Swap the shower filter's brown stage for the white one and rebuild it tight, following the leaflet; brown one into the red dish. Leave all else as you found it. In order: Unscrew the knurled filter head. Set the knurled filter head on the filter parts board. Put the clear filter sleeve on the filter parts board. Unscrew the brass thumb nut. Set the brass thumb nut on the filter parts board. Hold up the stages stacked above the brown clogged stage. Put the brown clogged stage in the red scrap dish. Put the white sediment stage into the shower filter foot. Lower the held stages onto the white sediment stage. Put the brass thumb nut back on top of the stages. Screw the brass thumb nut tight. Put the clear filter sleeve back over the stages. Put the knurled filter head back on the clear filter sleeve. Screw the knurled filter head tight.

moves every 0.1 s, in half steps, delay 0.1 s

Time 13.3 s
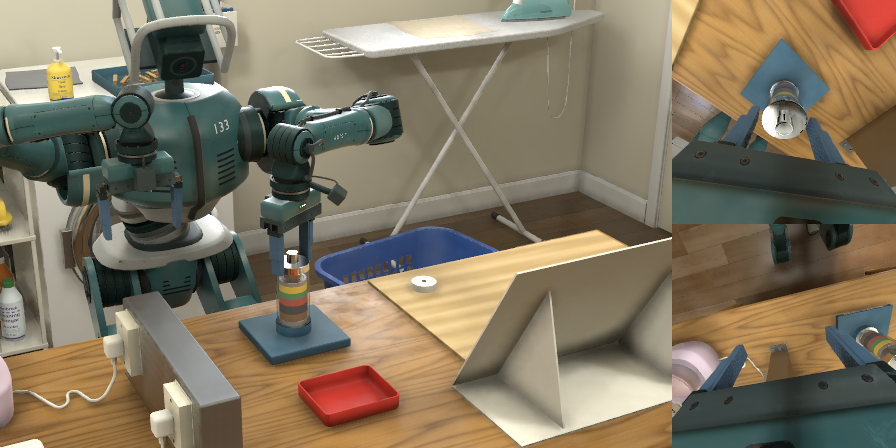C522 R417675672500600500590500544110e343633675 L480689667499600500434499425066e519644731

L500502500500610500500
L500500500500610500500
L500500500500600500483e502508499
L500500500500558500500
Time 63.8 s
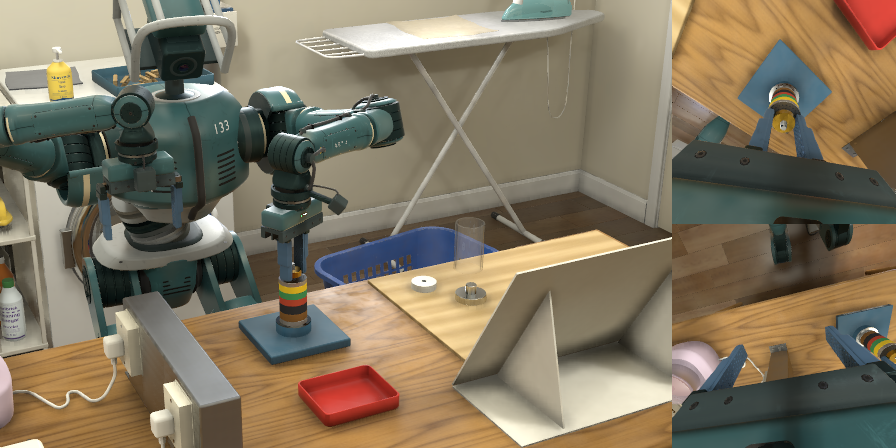C522 R417675672500600500590500544110e343633675 L480693667500600500449500414029e519645730

L497500500500392500500e494482502
L497500500500392500500
L496500498500390500500
L496500498502390499500e491482501
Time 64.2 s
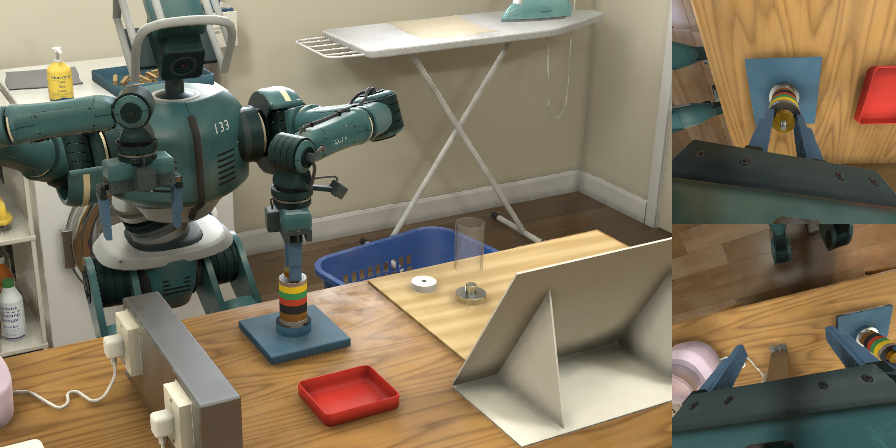C522 R417675672500600500590500544110e343633675 L480692667500600500529500404029e519642731

L496500498500390500500
L498500497500392500500
L498500497500392500500e491482501
L498500497499392498500
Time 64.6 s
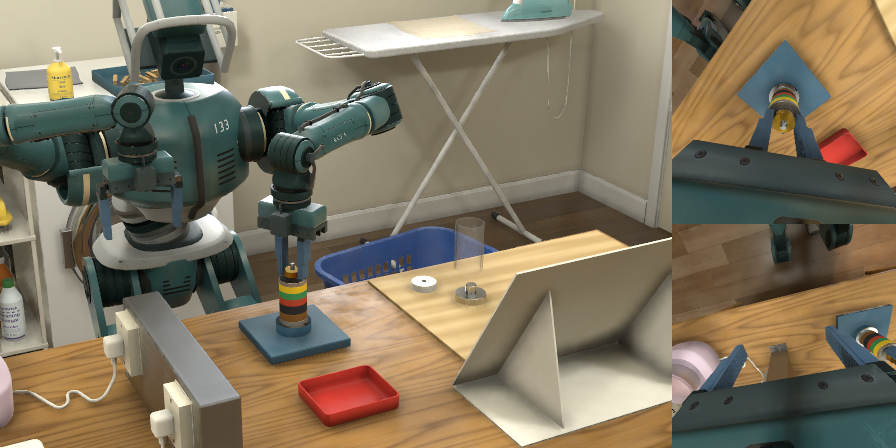C522 R417675672500600500590500544110e343633675 L480692667500600500590500457029e518639732

L498500497499390498500e490480503
L499500496499390498500
L499500496499392498500e487478502
L499500496500390497500
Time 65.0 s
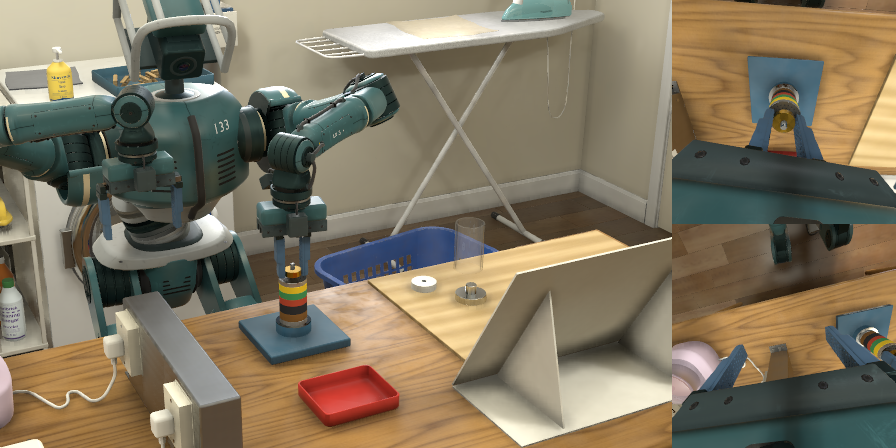C522 R417675672500600500590500544110e343633675 L480692667499600500593501537029e516635733

L500500497500390497500
L500500497500390497500e485478503
L500498497500390497500
L502498499500390497500e481476504
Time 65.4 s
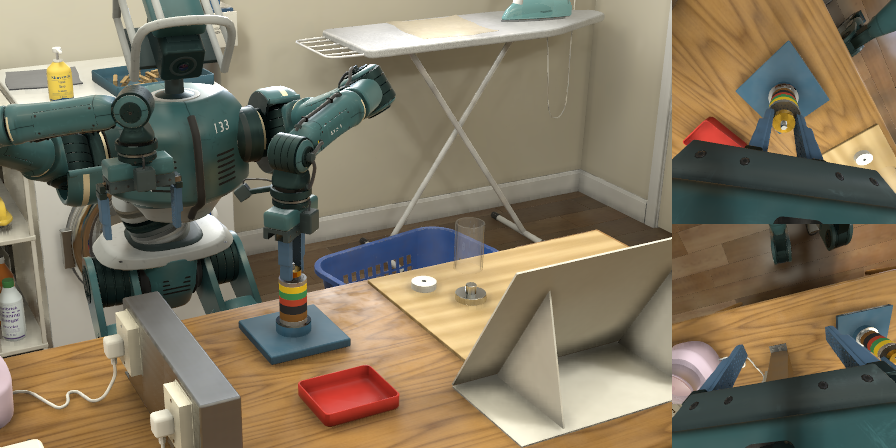C522 R417675672500600500590500544110e343633675 L479692667499600500536500593029e513630733

L502498499500392497500
L502498499502398499500e481478504
L502498499500438500500
L500498500500478500500
